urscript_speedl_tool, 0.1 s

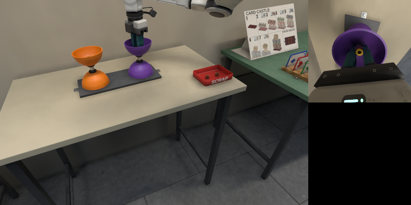R -87 319 828, 0 100 0, 69 0 -73, 24. Base. Camera 461, -3 61 79, 100 5 0

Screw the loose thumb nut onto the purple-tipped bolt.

speedl(in_tool([0.000, 0.000, 0.000, 0.04, 0.00, 1.97]), a=5)
rq_move(254)
set_base([0.000, 0.000, 0.00])
